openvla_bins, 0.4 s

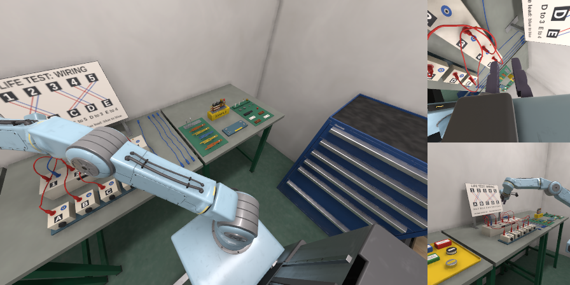R -587 -17 552, 0 5 100, -31 -95 5, 21. Base. Camera 1497, 0 -67 -74

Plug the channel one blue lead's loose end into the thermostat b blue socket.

155 115 150 120 152 36 73 128 128 128
